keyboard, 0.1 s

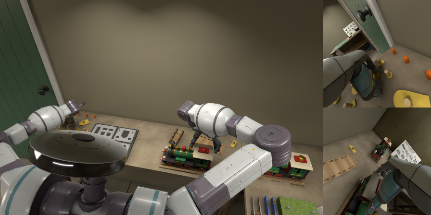R 240 960 804, -6 98 -20, 98 2 -20, 114, tips 21 -9 153, 34 126 155, 9 125 155. L -656 1114 1127, -4 100 1, 93 4 -37, 10, tips 24 -36 133, 26 -78 135, 9 -53 85. Base. Camera 1115, 0 64 77, 100 -1 0

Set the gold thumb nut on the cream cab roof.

R> r3 x1 L> r3 x10
